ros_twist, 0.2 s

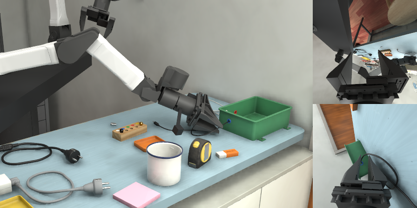R 765 -171 27, 91 16 -38, -41 29 -86, 21. L 274 120 216, -8 -63 -77, 93 23 -28, 75. Camera 778 -1341 514, -16 93 -34, 98 18 2

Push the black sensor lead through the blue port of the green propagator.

right_twist: {linear: {x: -0.033, y: -0.083, z: 0.023}, angular: {x: 0.41, y: 0.15, z: -0.45}}
right_gripper: {position: 0.021}
left_twist: {linear: {x: 0.000, y: 0.000, z: 0.000}, angular: {x: 0.00, y: 0.00, z: 0.00}}
left_gripper: {position: 0.075}
